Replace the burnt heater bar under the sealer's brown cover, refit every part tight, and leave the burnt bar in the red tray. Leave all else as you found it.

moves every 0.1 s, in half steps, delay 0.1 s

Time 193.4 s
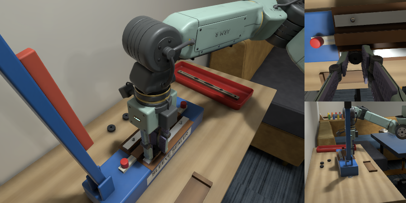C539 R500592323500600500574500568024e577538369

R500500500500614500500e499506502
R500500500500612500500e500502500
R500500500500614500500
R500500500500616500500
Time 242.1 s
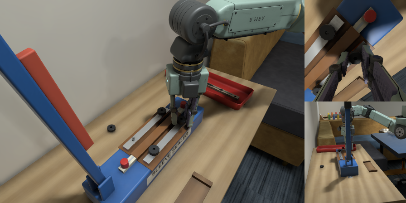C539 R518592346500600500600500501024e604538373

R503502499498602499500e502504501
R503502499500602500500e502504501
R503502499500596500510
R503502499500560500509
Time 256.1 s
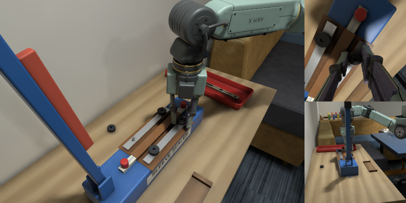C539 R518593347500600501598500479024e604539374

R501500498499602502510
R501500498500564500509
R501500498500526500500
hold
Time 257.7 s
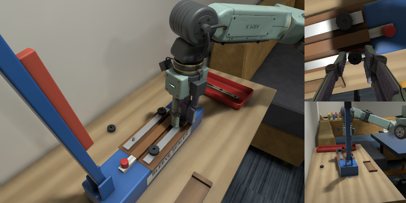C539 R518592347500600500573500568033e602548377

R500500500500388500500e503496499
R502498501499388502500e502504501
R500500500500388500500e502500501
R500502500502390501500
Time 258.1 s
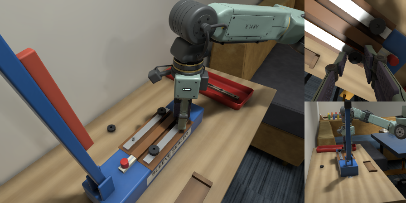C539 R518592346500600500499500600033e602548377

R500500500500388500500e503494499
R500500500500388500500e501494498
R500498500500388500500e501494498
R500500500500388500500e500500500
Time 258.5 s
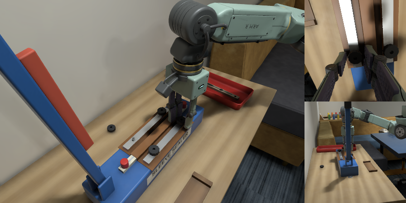C539 R518592346500600500426500568033e602548377

R499500502500386500500e499506502
R500500500500390500500e501494498
R500500500500390500500
R500498500500390500500e503496499
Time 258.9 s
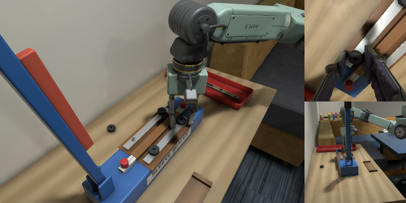C539 R518592347500600500400500491033e602548377

R500500500500388500500e500500500
R500500500502386501500e503496499
R500500500500386500500e500498500
R499500502500388500500
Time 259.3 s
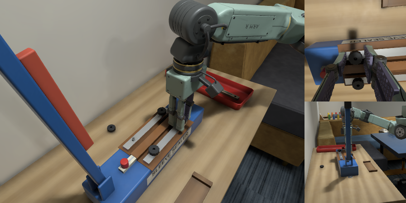C539 R518592347500600500440500420033e602548377

R500500500500390500500
R500500500500394500483
R500500500500430500500
R500500500500470500500
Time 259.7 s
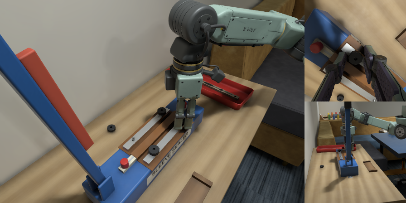C539 R518592347500600500512500401032e600553378

hold
hold
hold
hold
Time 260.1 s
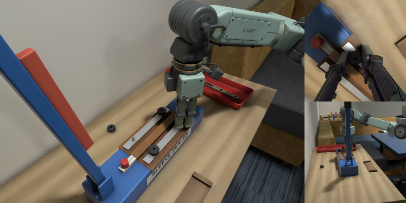C539 R518592347500600500519500402024e600554378

R500500500500544500500
R500500500500588500500
R500500500500608500500e513458491
R499500502500608500500
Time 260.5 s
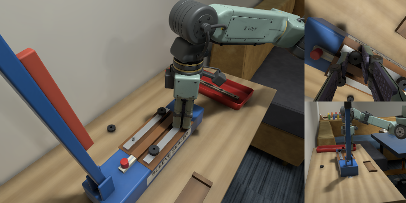C539 R518592347500600500479500402024e601552377

R499500502500610500500
R499500502500608500500
R499500502500610500500
R499500502500606500500
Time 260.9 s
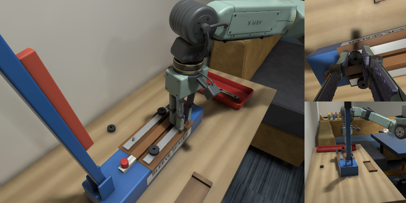C539 R518592346500600500414500448024e603543375

R499500502500608500500e503484495
R499500502500608500500e502492496
R499500502500608500500e497504501
R499500502500610500500e500500500
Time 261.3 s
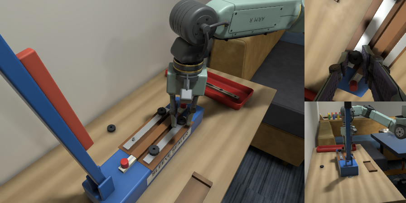C539 R518592346500600500403500524024e604538373

R499500502500610500500e498508504
R501500503498610499500
R501500503498608499500e500500500
R501500503500608500500e497504501
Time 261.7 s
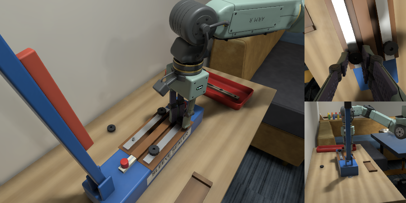C539 R518592346499600500450500587024e604538373

R501502503501610498500e497508503
R501502503498608499500e498500499
R501502503498606499500e499504502
R501502503498608499500e500500500
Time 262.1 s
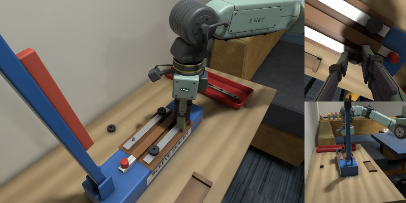C539 R518592346500600500527500596024e604539374

R501502503500610500500e501496498
R502502501500610500500e500502500
R502502501498608499500e500502500
R502502501498610499500e499506502
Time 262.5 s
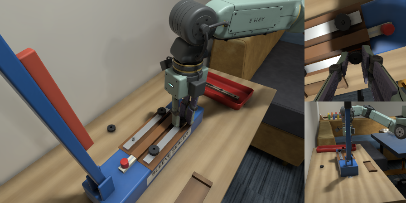C539 R518592346500600500588500547024e604538374

R502502501500608500500e499504502
R501502503500612500500e497508503
R501502503500612500500
R502502501498604499500
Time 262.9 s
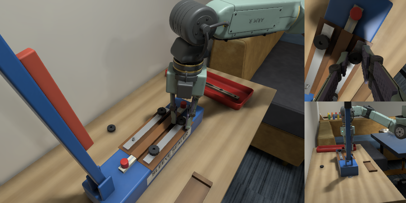C539 R518592347499600500596501471025e604539374

R500500500501568498500e504476491
R500500500501526498500
hold
R500500500
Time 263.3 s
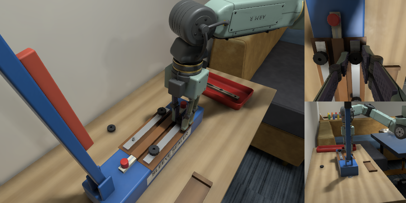C539 R518592347500600500577500437024e605535372

R500500500500502500515
hold
hold
hold
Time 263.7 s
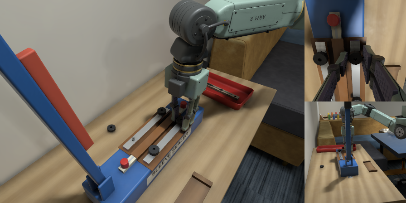C539 R518593347500600500577500436032e605535372

hold
hold
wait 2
R500484500
R497468501
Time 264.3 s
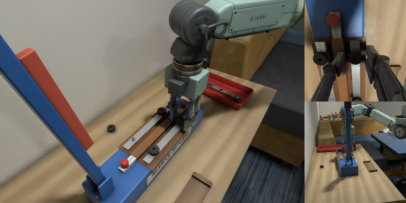C539 R518592347500600500577500436039e605535372

R478460505
R454466510
R422480517
R402494521
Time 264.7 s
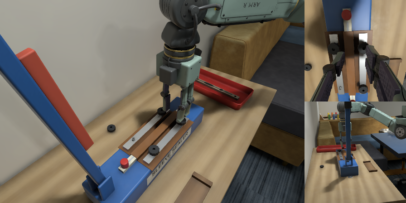C539 R511585348500600500577500436039e600532371

R391500522
R390502524
R390502524
R390504524
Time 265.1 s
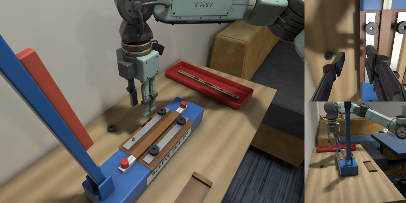C539 R489584353501600499577499436039e580534367

R400518522502502501500
R413536517
R444566512
R472588507
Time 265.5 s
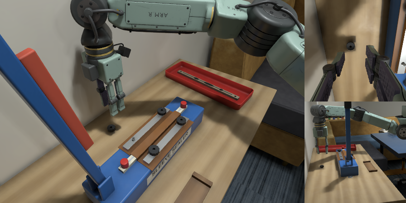C539 R469589357501600499576499435039e559539360

R492578503
R499552502
R500526500
hold
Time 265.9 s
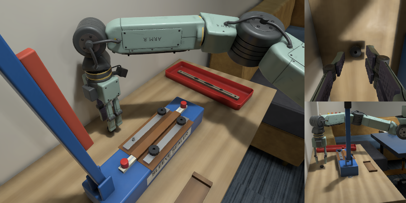C539 R467604357501600500576500435039e557546361

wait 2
R502512501
R503524499
R500530500e503522508
R500526500500500500477
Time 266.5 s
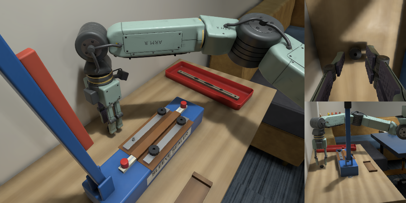C539 R467606357500600500576500435039e557547362

R500516500
R500508500
hold
hold
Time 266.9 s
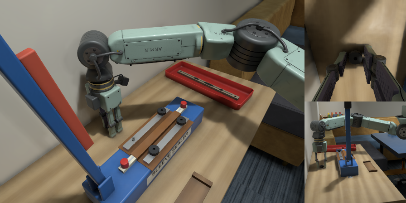C539 R467610357500600500576500435028e557550363

hold
hold
R500500500500500500491
hold
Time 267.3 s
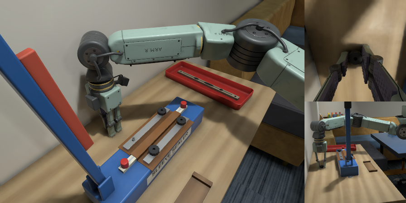C539 R467610357500600500576500435024e557550363

hold
R500488500
R500474500
R500452500
R500434500
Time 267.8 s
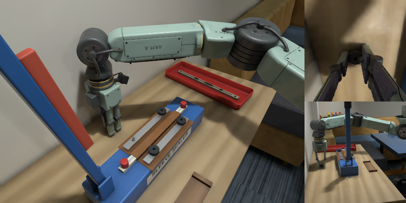C539 R467608357500600500576500435024e557549362

R500424500
R500426500
R500446500
R500466500
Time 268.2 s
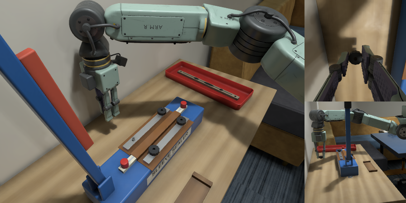C539 R467593357500600500576500435024e557542360

R500484500
hold
hold
hold
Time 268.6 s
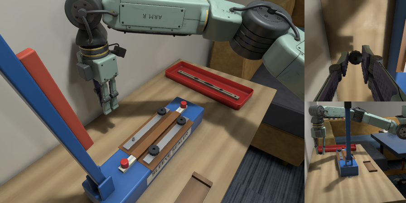C539 R467588357500600500576500435024e556540358

hold
R500500500500484500500
R500498500500466500500
R500496500500460500500
R500494500499460502500
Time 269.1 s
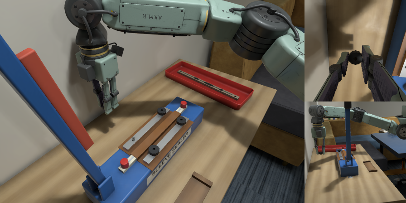C539 R467588357500600500585500448024e556540358

R498492499499460502500
R500490500500460500500
R501490498500460500500
R501490498500462500500
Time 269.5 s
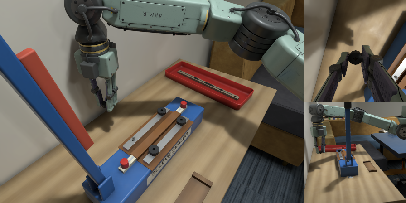C539 R467586357500600500597500475024e556541359

R503492497500462500500
R504494495500460500500
R505498494500460500500
R506500492500462500500
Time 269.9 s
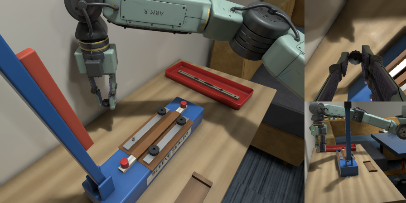C539 R468584356500600500600500505024e556541359

R508500488500460500500
R510498487500460500500
R513500486500460500500
R514500484500462500500
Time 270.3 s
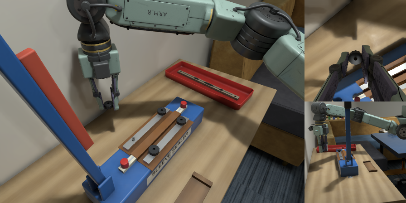C539 R470584354500600500594500534024e558541360

R515500483500462500500
R515500481500460500500
R515500481500460500500
R515500481498460499500
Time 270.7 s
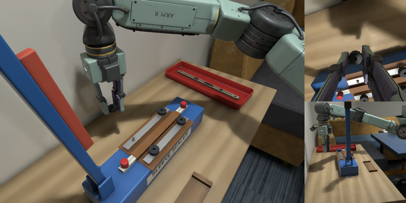C539 R473584350500600500580500560024e561541362

R516500479498462499500
R516500479500462500500
R517500482500462500500
R517500482501460498500
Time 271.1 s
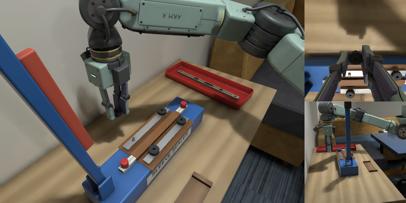C539 R476584346499600500560500580024e563542363

R516500479501460498500
R516500479500462500500
R516500479498462499500
R515500481498460499500
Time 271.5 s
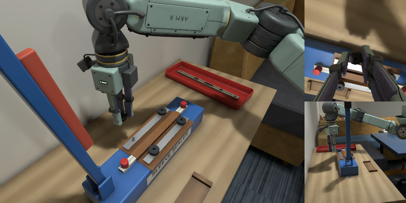C539 R480584341500600500534500594024e565543365

R516500479500460500500
R515500481500460500500
R515498481500460500500
R514500484500462500500e504514506
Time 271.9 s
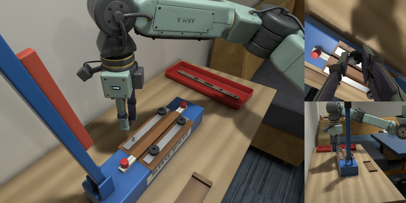C539 R483584337500600500504500600024e566544366

R513502486500462500500
R510502487498462499500
R510504487500460500500e509486500
R509506491500460500500e512480499
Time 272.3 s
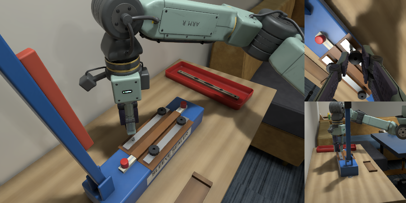C539 R486585334500600500476500597024e567546367

R507508494500460500500
R503512495500460500500
R502514496500460500500
R501510498500462500500
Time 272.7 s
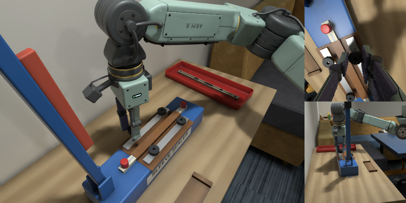C539 R487587333500600500448500585024e569545367

R500508500500462500500
R500508500500460500500
R500506500500460500500e500500500
R500502500500464500500e508480497
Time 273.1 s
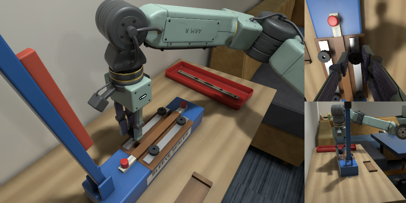C539 R487589333500600500425500567024e568548368

R500500500500478500500
hold
hold
hold
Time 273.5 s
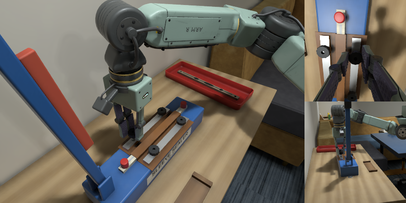C539 R487589333500600500417500556024e569545368

R500506500
R499514497
R498516499
R500514500
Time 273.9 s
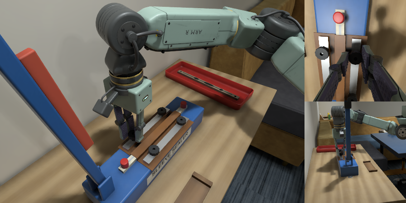C539 R487591332500600500417500556024e569546368

R500508500
hold
R500502500
hold
R500502500500506500500
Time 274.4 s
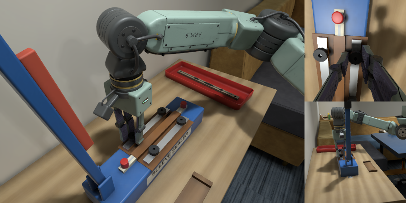C539 R487592332500600500417500556024e569547368

R500502500500542500500
R500502500500580500500
R500502500500598500500
R500502500500602500500
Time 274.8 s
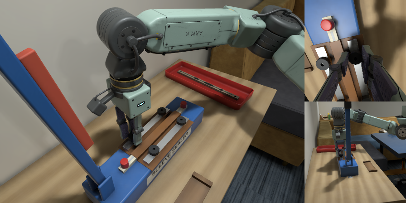C539 R487592332500600500444500583024e569545368

R500502500500604500500
R500502500500604500500
R500502500498604499500e503490497
R500502500500602500500e501504503
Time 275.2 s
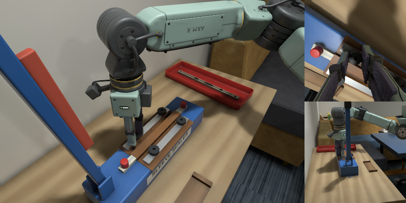C539 R487592332500600500517500599024e571539366

R500502500500602500500
R500502500498602499500e502498501
R502502501500600500500e501506503
R502502501500602500500
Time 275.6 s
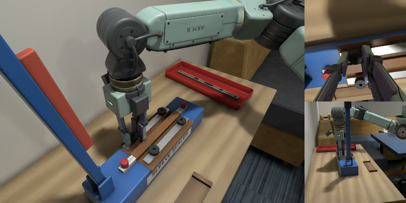C539 R487592332500600500580500560024e571538366

R503502499498602499500e501506503
R501502498498604499500e501506503
R501502498500602500500
R501502498500604500500e501504503
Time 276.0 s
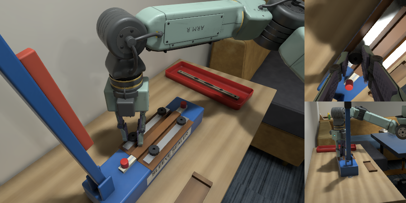C539 R487592333500600500599500489024e571538366

R503502499498602499500
R501502498498596499510e503496499
R501502498500562500509
hold
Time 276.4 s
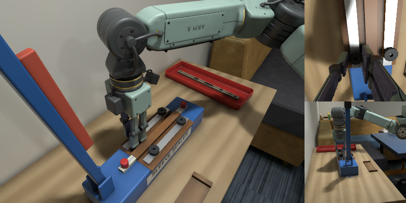C539 R487592332500600500568500427027e571537366

hold
R500500500
R500500500500500500500
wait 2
R500500500500454500500
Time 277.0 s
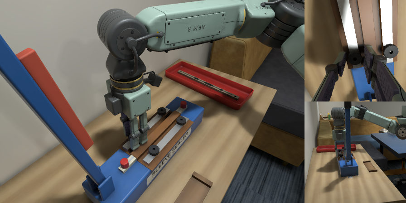C539 R487592332500600500565500424033e571537365

R500500500500408500500
R500500500500390500500
R500500500500386500500
R500500500500388500500
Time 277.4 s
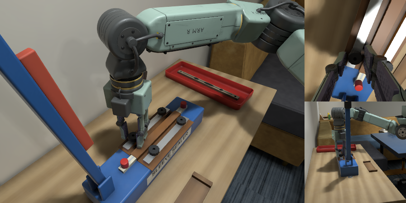C539 R487592332500600500598500479033e570541367

R500500500500388500500e492532507
R500500500500388500500
R500500500500386500500
R500500500500390500500
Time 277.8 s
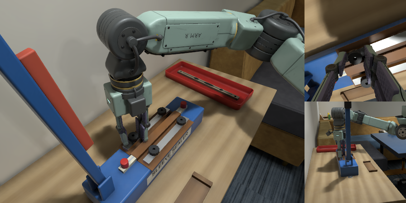C539 R487592332500600500582500557033e569547368

R500500500499386502500e502500501
R500500500500388500500
R500500500502386501500
R500500500502386501500e500500500
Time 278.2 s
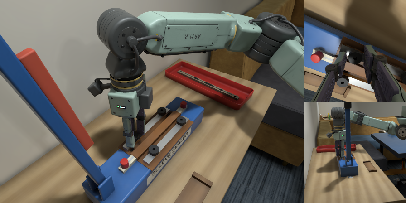C539 R487592332500600500513500599033e568548368

R500500500500388500500e505486498
R500500500500386500500
R499500502500386500500
R499500502500386500500e500498500
